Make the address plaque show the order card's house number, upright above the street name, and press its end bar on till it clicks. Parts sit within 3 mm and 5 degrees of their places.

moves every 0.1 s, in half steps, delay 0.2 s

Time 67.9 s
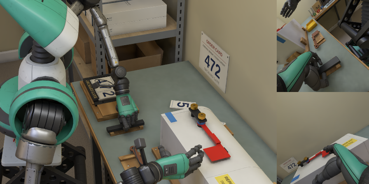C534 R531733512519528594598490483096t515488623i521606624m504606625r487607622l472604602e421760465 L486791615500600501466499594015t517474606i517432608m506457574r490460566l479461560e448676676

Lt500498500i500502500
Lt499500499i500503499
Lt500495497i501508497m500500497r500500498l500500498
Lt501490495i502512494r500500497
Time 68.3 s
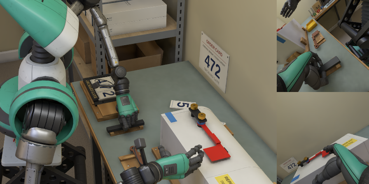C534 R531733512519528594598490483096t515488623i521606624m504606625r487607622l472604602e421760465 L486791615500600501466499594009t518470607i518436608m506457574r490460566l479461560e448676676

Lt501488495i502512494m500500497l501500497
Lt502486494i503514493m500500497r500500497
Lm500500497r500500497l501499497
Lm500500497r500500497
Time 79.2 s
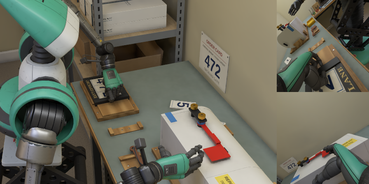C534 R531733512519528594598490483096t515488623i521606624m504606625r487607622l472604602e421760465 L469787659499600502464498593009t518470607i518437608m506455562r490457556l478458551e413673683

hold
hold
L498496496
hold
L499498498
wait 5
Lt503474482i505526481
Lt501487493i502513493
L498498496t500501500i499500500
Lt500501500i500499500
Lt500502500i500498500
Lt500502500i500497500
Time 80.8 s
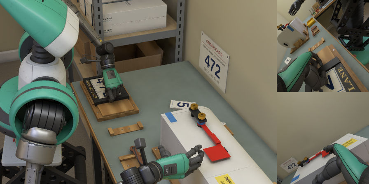C534 R531733512519528594598490483096t515488623i521606624m504606625r487607622l472604602e421760465 L469787659499600502464498593009t517470607i518437609m506455562r490457556l478458551e413673683

Lt500504501i499496500
Lt500509499i499492499m500501505r500502504l500501502
Lm500502507r500501504l501502506
Lt500504499i500496499m500501508r500502507l500501504
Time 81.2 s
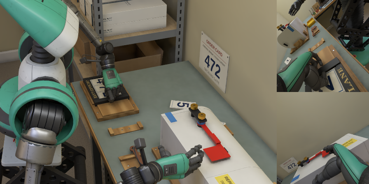C534 R531733512519528594598490483096t515488623i521606624m504606625r487607622l472604602e421760465 L469787659499600502464498593013t517472608i517434609m506455562r490457556l478458551e413673683

Lm500501507
Lm500500505r500500504l500500502
Lr500500502
Lr500500502
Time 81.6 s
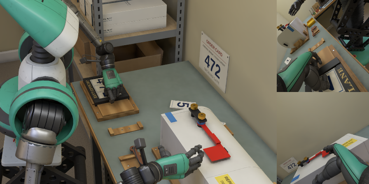C534 R531733512519528594598490483096t515488623i521606624m504606625r487607622l472604602e421760465 L469787659499600502464498593022t517479607i517428608m506457571r490460562l478460556e413673683

Lr500500502l500500502
L500500500r500500502
hold
Ll501501501
hold
L500494500
L500484500
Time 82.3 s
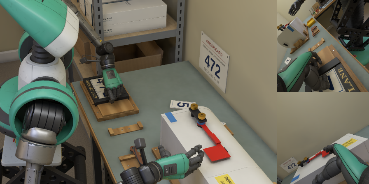C534 R531733512519528594598490483096t515488623i521606624m504606625r487607622l472604602e421760465 L469787659499600502464498593022t517479607i517428608m506457574r490460566l478460559e413673683

L503468501
L506454504
L522442509504500494500
L539438514507500487500
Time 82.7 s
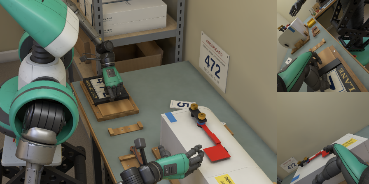C534 R531733512519528594598490483096t515488623i521606624m504606625r487607622l472604602e421760465 L469784659499600502464498593022t517479607i517428608m506457574r490460566l479461560e413671681

L551440516515500477500
L554444517523502466500
L554446517527502457500
L549448517528500454500
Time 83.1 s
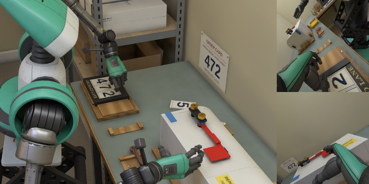C534 R531733512519528594598490483096t515488623i521606624m504606625r487607622l472604602e421760465 L478770662511599510463495593022t517479607i517428608m506457574r490460566l479461560e408662676

L540458513523500461500
L530468510518500473500
L519482506511500486500
hold
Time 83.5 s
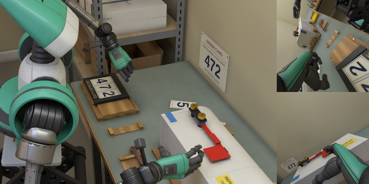C534 R531733512519528594598490484096t515488623i521606624m504606625r487607622l472604602e421760465 L487761665536590525462489592022t517479607i517428608m506457574r490460566l479461560e401660674

L503500501501500497500
L500500500
hold
hold
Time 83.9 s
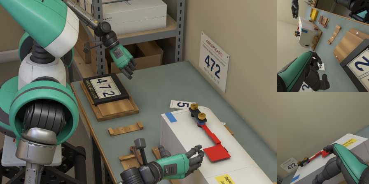C534 R531733512519528594598490483096t515488623i521606624m504606625r487607622l472604602e421760465 L490759666541586530461487591022t517479607i517428608m506457574r490460566l479461560e399660673

hold
hold
hold
hold
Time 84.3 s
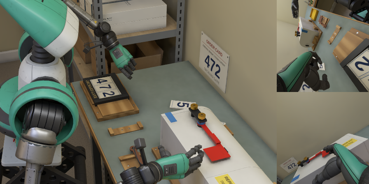C534 R531733512519528594598490483096t515488623i521606624m504606625r487607622l472604602e421760465 L490759666542586530461488591022t517479607i517428608m506457574r490460566l479461560e399660673

hold
hold
hold
hold
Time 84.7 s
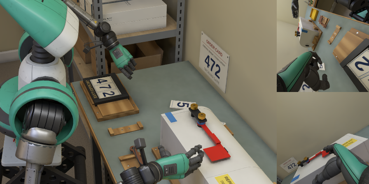C534 R531733512519528594598490483096t515488623i521606624m504606625r487607622l472604602e421760465 L490759666542586530461488591022t517479607i517428608m506457574r490460566l479461560e399660673

done
